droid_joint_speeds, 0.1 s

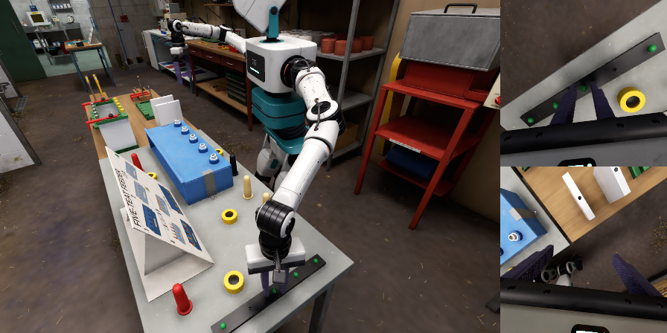R joints 138 75 -122 100 -76 102 53, 400 -439 275, 0 0 -100, -50 -87 0, 128. L joints 77 73 -103 40 -73 71 44, 380 710 18, 0 0 -100, 98 -19 0, 32. Torso joints 361. Base. Camera 529 1015 643, -26 -78 -57, -94 34 -4

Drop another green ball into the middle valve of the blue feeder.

[0.00, 0.00, 0.00, 0.00, 0.00, 0.00, 0.00, 0.00, 0.00, 0.00, 0.00, 0.00, 0.00, 0.00, 0.00, 0.92, 0.000, 0.000, 0.000, 0.00]
